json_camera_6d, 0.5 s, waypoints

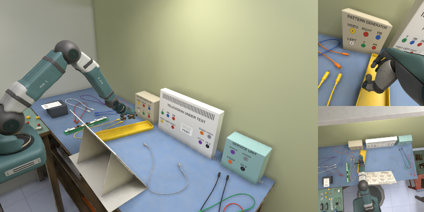R -199 86 1310, -20 66 73, 92 -12 36, 13, tips 17 27 106, 17 67 108, 6 43 74. Base. Camera 720, 5 -90 -43
{"arm": {"position": [-0.199, 0.086, 1.310], "rotation": [-0.328, -0.742, 0.585, 0.923, -0.122, 0.364], "gripper": 0.013, "thumb": [0.017, 0.027, 0.106], "index": [0.017, 0.067, 0.108], "middle": [0.006, 0.043, 0.074]}, "base": [0.000, 0.000, 0.000]}

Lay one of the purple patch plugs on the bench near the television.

{"arm": {"position": [-0.308, 0.029, 1.468], "rotation": [-0.518, -0.720, 0.462, 0.803, -0.224, 0.552], "gripper": 0.013, "thumb": [0.017, 0.026, 0.107], "index": [0.017, 0.067, 0.107], "middle": [0.006, 0.043, 0.074]}, "base": [0.000, 0.000, 0.000]}
